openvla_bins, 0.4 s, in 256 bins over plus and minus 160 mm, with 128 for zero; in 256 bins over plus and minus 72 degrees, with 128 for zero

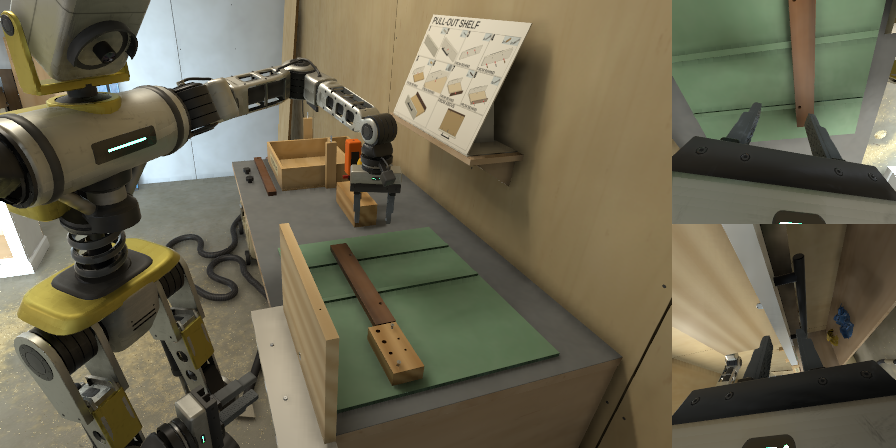R -152 288 733, 67 -34 66, -3 88 48, 34. L 86 -16 979, -2 88 48, -100 -3 2, 62. Base. Camera 1431, 2 -88 -48

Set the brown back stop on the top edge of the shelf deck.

128 128 128 128 128 128 78 102 173 141 129 106 116 143 128 128 128
